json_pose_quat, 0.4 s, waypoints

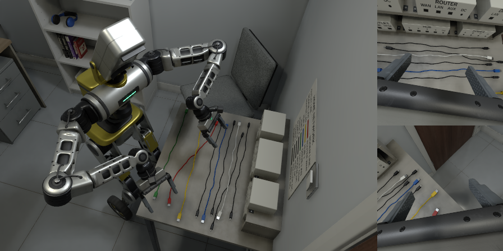R 456 -199 213, 63 -13 -77, -20 -98 0, 110. L 457 200 213, 63 13 -77, 20 -98 0, 110. Base. Camera 805 -507 1285, -37 49 -79, 79 61 1
{"right": {"position": [0.456, -0.199, 0.213], "rotation": [0.034, 0.936, -0.095, 0.339], "gripper": 0.110}, "left": {"position": [0.457, 0.200, 0.213], "rotation": [0.034, -0.936, -0.095, -0.338], "gripper": 0.110}, "base": [0.000, 0.000, 0.000]}

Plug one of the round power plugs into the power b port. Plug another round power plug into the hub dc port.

{"right": {"position": [0.455, -0.199, 0.215], "rotation": [0.040, 0.936, -0.097, 0.337]}, "left": {"position": [0.455, 0.200, 0.214], "rotation": [0.033, -0.936, -0.095, -0.338]}, "base": [0.016, 0.001, 0.091]}
